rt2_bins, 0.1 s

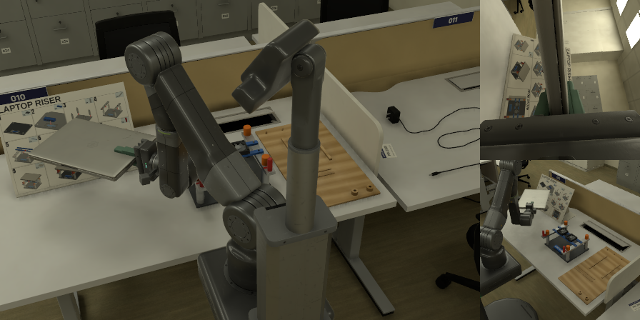R 522 254 235, 70 71 -6, 4 4 100, 18. Base. Camera -843 327 1213, 76 -24 -61, -32 -95 -2

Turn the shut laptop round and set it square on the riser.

0 135 126 129 129 128 141 252 128 128 128
